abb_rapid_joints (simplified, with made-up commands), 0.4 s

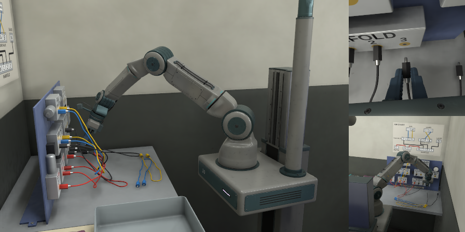R joints 35 49 -15 79 51 38 -75, 606 -436 99, 50 -4 -87, -9 -100 0, 13. Torso joints 521. Base. Camera 648 1034 555, -30 -92 -23, -95 31 -1
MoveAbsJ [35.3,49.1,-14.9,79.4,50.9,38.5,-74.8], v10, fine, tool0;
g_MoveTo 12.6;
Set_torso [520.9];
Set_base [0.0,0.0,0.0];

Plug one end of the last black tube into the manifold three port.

MoveAbsJ [32.3,51.8,-18.9,73.4,46.1,43.8,-67.6], v60, fine, tool0;
g_MoveTo 0.2;
